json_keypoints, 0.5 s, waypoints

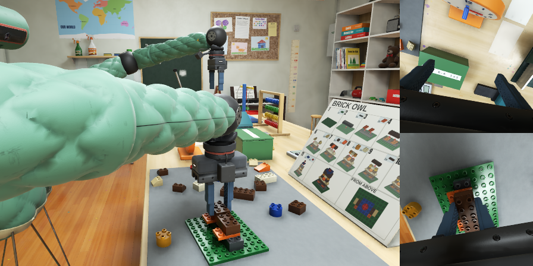R 626 -371 64, 0 0 -100, 100 8 0, 30. L 824 251 295, 0 0 -100, 0 100 0, 110. Camera 446 -894 358, 25 94 -22, 97 -26 -1
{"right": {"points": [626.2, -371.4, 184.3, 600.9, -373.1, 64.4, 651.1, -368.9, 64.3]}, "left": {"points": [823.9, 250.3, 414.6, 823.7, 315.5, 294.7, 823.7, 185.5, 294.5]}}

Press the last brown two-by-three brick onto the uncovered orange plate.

{"right": {"points": [626.1, -370.8, 172.1, 616.0, -371.3, 52.1, 635.9, -369.6, 52.1]}, "left": {"points": [823.7, 250.8, 414.7, 823.6, 315.8, 294.7, 823.6, 185.8, 294.7]}}
